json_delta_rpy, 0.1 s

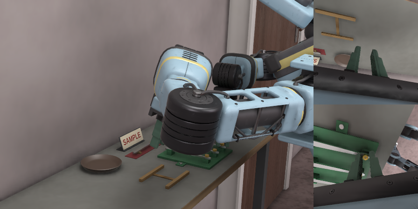R 394 -55 37, 0 0 -100, -88 -47 0, 17. L 418 298 141, 29 4 -96, 0 100 4, 24. Base. Camera -168 1343 570, 48 -84 -27, -87 -50 3

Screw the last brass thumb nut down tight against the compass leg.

{"right": {"position": {"x": -0.1, "y": 0.1, "z": 2.0}, "rotation": {"roll": 0.0, "pitch": 0.0, "yaw": 11.8}}}
